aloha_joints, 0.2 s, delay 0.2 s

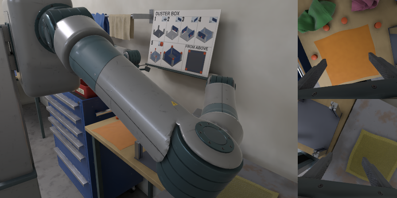R joints 6 69 -17 124 70 -87 14, 421 -424 984, 6 11 -99, 42 -91 -8, 90. L joints 69 32 -91 124 -112 90 -88, 446 99 983, 0 0 -100, 0 -100 0, 128. Torso joints 877. Base. Camera -90 -815 1428, 54 77 -36, 82 -57 1
[1.203, 0.555, -1.585, 2.162, -1.948, 1.574, -1.533, 1.00, 0.112, 1.198, -0.298, 2.172, 1.217, -1.523, 0.238, 0.70, 0.877, 0.000, 0.000, 0.000]

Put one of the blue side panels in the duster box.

[1.202, 0.555, -1.585, 2.162, -1.948, 1.574, -1.533, 1.00, 0.302, 1.060, -0.406, 2.086, 1.228, -1.569, -0.065, 0.58, 0.877, 0.000, 0.000, 0.000]
